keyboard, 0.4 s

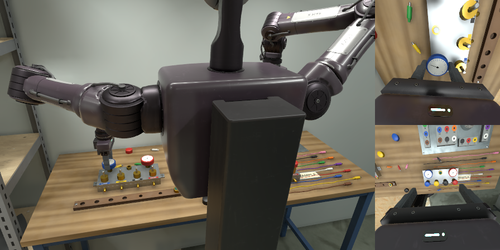R 318 329 971, 0 100 0, 98 0 21, 110. L -324 599 904, 0 100 0, 9 0 -100, 55. Base. Camera 673, 0 42 91, 100 -1 0

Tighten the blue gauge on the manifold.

L> q2 z15
